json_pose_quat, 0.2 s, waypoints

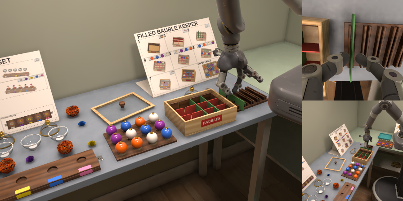R 456 -84 875, -2 -9 -100, -20 -98 9, 10, tips 0 -18 176, 30 124 157, 0 15 178, -30 124 157. Base. Camera -213 811 1455, 70 -51 -49, -62 -78 -7
{"arm": {"position": [0.456, -0.084, 0.875], "rotation": [0.044, 0.994, -0.101, -0.005], "gripper": 0.010, "thumb": [0.000, -0.018, 0.176], "index": [0.030, 0.124, 0.157], "middle": [0.000, 0.015, 0.178], "ring": [-0.030, 0.124, 0.157]}, "base": [0.000, 0.000, 0.000]}

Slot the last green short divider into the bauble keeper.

{"arm": {"position": [0.456, -0.085, 0.865], "rotation": [0.045, 0.994, -0.101, -0.002], "gripper": 0.011, "middle": [0.000, 0.016, 0.179]}}
